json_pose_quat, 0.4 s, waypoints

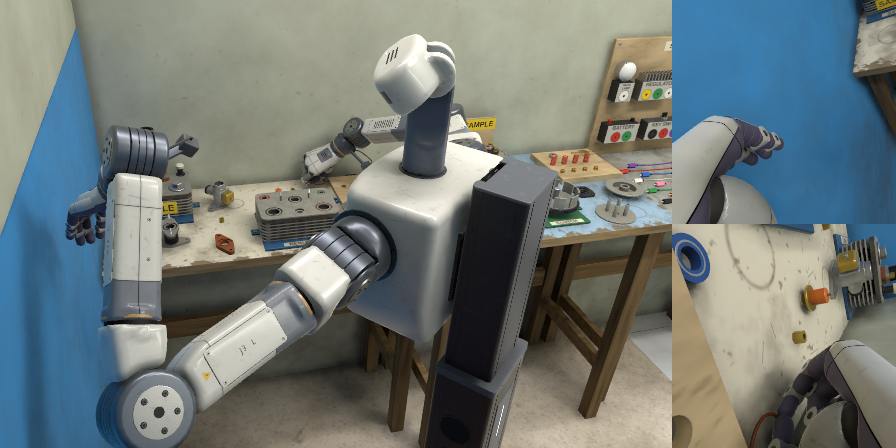R 656 -495 1, 49 -18 -85, 34 94 0, 0, tips 18 39 106, 19 51 107, 6 44 64, -10 42 57, -22 41 52. L 366 389 339, 0 0 -100, -100 4 0, 96, tips 15 12 123, 21 -106 124, 4 -106 125, -13 -107 122, -28 -104 102. Base. Camera -361 863 879, 48 -71 -52, -82 -58 3
{"right": {"position": [0.656, -0.495, 0.001], "rotation": [0.269, 0.166, 0.947, -0.047], "gripper": 0.000, "thumb": [0.018, 0.039, 0.106], "index": [0.019, 0.051, 0.107], "middle": [0.006, 0.044, 0.064], "ring": [-0.010, 0.042, 0.057], "little": [-0.022, 0.041, 0.052]}, "left": {"position": [0.366, 0.389, 0.339], "rotation": [0.001, 0.692, -0.722, 0.002], "gripper": 0.096, "thumb": [0.015, 0.012, 0.123], "index": [0.021, -0.106, 0.124], "middle": [0.004, -0.106, 0.125], "ring": [-0.013, -0.107, 0.122], "little": [-0.028, -0.104, 0.102]}, "base": [0.000, 0.000, 0.000]}

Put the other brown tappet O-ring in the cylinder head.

{"right": {"position": [0.656, -0.495, 0.026], "thumb": [0.018, 0.041, 0.105], "index": [0.019, 0.049, 0.106], "middle": [0.006, 0.044, 0.067], "ring": [-0.010, 0.042, 0.059], "little": [-0.021, 0.041, 0.054]}}
